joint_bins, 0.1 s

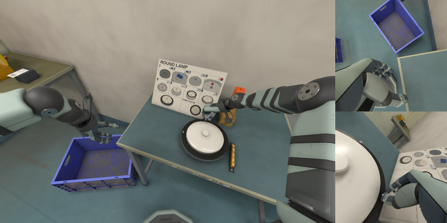R joints 125 26 0 85 -27 -24 -61, 573 -244 915, 1 5 -100, 61 79 5, 0, tips 12 30 105, 13 49 105, 5 37 61, -8 34 54. L joints 130 54 61 118 69 -18 80, 457 203 1001, 28 -71 -65, 10 -65 75, 56, tips 13 -5 104, 17 -74 105, 3 -74 105, -11 -74 102. Torso joints 722. Base. Camera 134 -5 1455, 68 -5 -73, -7 -100 0

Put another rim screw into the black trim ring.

125 128 130 123 129 123 132 0 128 128 128 128 128 128 128 128 128 128 128 128 128 128 128 128 128 128 128 176 128 128 128 128 128 128 128 128 128 128 128 128 128 128 128 128
